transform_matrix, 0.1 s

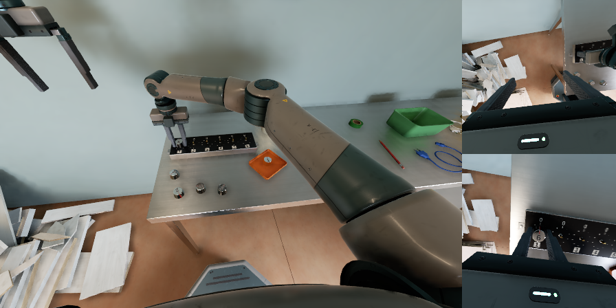R 654 160 46, 0 0 -100, 1 -100 0, 36. L 643 416 322, 0 0 -100, 0 -100 0, 128. Camera 136 -6 524, 66 -8 -74, -12 -99 0
right matrix: 1.000 0.005 -0.003 0.654 0.005 -1.000 -0.002 0.160 -0.003 0.002 -1.000 0.046; gripper: 0.036
left matrix: 1.000 0.001 -0.002 0.643 0.001 -1.000 -0.001 0.416 -0.002 0.001 -1.000 0.322; gripper: 0.128

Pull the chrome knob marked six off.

right matrix: 0.995 -0.099 -0.005 0.654 -0.099 -0.995 -0.002 0.160 -0.004 0.003 -1.000 0.048; gripper: 0.027
left matrix: 1.000 0.001 -0.001 0.643 0.001 -1.000 0.000 0.416 -0.001 0.000 -1.000 0.322
